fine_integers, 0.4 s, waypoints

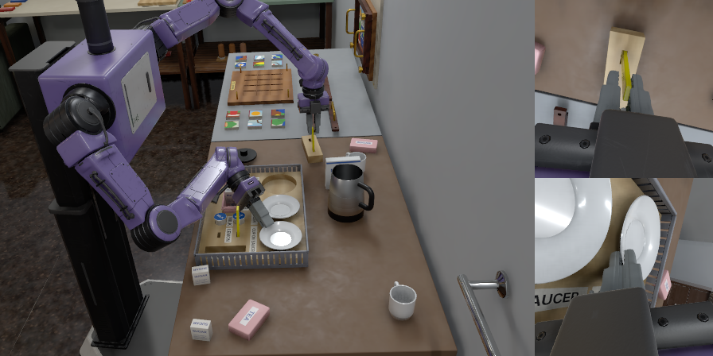R 459 -105 55, 60 -55 -58, 43 -39 82, 4. L 556 327 109, 0 0 -100, -97 -24 0, 13. Base. Camera 651 -1191 937, -14 82 -56, 99 13 -5
45854,-10526,5514,20394,8954,4627,357,55621,32708,10947,24708,-19393,68,1319,0,0,0

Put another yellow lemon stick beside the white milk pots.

45863,-10618,5329,20509,9010,4563,41,55632,32706,11232,24707,-19393,65,626,18,0,-1
